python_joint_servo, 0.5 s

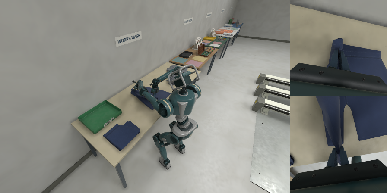R joints 116 8 -107 97 -63 71 -112, 383 50 161, -3 7 -100, 22 -97 -8, 11. L joints 95 3 -120 39 -93 53 -123, 739 124 96, 56 13 -82, 23 -97 0, 7. Torso joints 334. Base. Camera -513 831 1110, 64 -45 -62, -59 -81 -2
right.servo_j([2.026, 0.134, -1.875, 1.694, -1.093, 1.235, -1.950])
right.gripper.move(0.011)
left.servo_j([1.665, 0.060, -2.100, 0.678, -1.617, 0.928, -2.143])
left.gripper.move(0.007)
torso.move(0.334)
base.move(0.000, 0.000, 0.000)

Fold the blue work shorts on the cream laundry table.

right.servo_j([2.026, 0.136, -1.875, 1.695, -1.093, 1.235, -1.950])
right.gripper.move(0.006)
left.servo_j([1.665, 0.058, -2.100, 0.676, -1.617, 0.928, -2.143])
base.move(0.020, -0.085, 0.055)
